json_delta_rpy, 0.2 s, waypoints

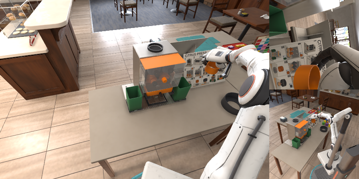R 895 -87 271, 54 -29 -79, 52 86 4, 80, tips 21 15 177, 34 116 178, 9 116 178, -15 61 79, -31 59 72. Base. Camera 17 183 827, 63 23 -74, 34 -94 0

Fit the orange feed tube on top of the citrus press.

{"arm": {"position": {"x": -13.7, "y": 37.6, "z": 50.0}, "rotation": {"roll": 0.4, "pitch": 0.0, "yaw": 3.0}, "grip": 0.48, "thumb": {"thumb_x": 1.8, "thumb_y": 32.8, "thumb_z": -4.9}, "index": {"index_x": -1.4, "index_y": -17.6, "index_z": -1.9}, "middle": {"middle_x": 0.2, "middle_y": -16.5, "middle_z": -4.0}, "ring": {"ring_x": -0.4, "ring_y": 0.5, "ring_z": -0.3}, "little": {"little_x": 0.9, "little_y": -0.5, "little_z": 0.7}}, "base": {"forward": -0.5, "left": 0.3, "turn_left": 0.0}}
